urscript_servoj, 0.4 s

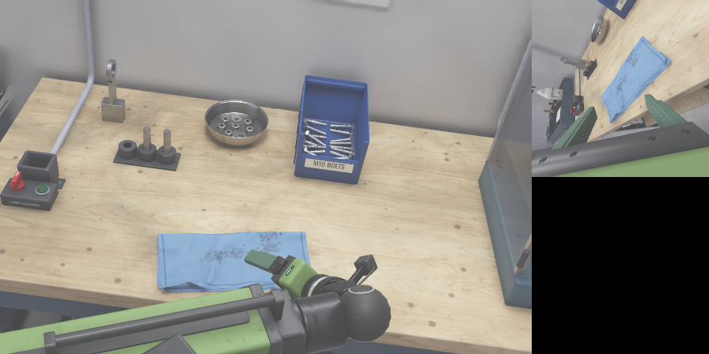R joints 112 15 55 -100 -41, 60 -533 123, 81 -14 -57, -56 -47 -68, 91. Torso joints 668. Camera -464 24 987, 54 -53 -65, -63 -77 10
servoj([1.9493, 0.015, 0.9591, -1.7413, -0.7096])
rq_move(45)
set_torso([0.668])

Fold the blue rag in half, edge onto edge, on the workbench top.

halt
